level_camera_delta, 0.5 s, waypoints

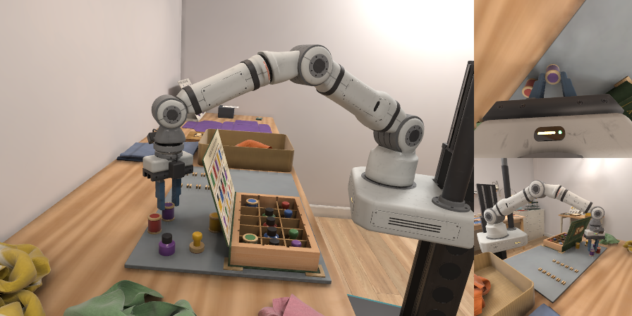R -146 345 737, 0 100 0, 73 0 68, 30. Camera 402, 2 29 96, 100 -7 0

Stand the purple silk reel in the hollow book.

R499457499500499500470
